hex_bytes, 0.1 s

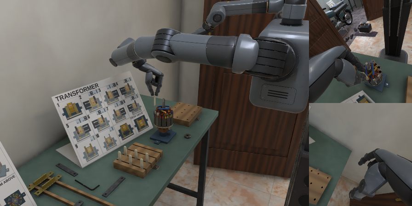R 210 388 1471, 0 100 0, -81 0 59, 50, tips 16 1 124, 28 91 126, 6 44 75, -13 40 66. L 1 485 1152, 3 97 -25, -94 -6 -33, 0, tips 16 -36 123, 24 -51 125, 6 -45 64, -14 -43 56. Base. Camera 704, 0 42 91, 100 0 0

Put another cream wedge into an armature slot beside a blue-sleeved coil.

8008008008008008007A88008008008008008008008008008008008008027F380780B7F77F5FFF800800800800800800800800800800800800800800800
